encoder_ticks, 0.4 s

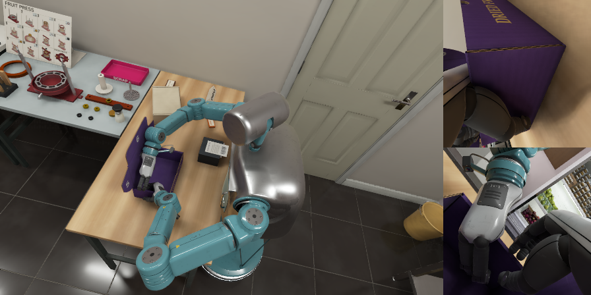R joints 72 29 -70 98 87 -45 -38, 503 30 88, 17 31 -93, -2 95 31, 30, tips 15 24 125, 21 69 126, 4 69 125. L joints 98 34 -121 122 4 -44 30, 495 52 24, 70 6 -71, -5 100 4, 6, tips 14 -37 123, 21 -57 124, 4 -59 124. Torso joints 225. Base. Camera 283 551 1070, -8 -63 -77, -98 -8 16
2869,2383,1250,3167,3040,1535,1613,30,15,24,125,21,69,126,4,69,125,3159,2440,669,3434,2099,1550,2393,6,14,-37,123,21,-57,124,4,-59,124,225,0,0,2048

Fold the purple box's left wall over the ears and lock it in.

2864,2397,1253,3175,3037,1538,1616,30,15,24,125,21,70,125,4,68,125,3141,2423,675,3417,2077,1545,2390,0,16,-45,120,21,-54,123,4,-56,123,225,0,0,2048
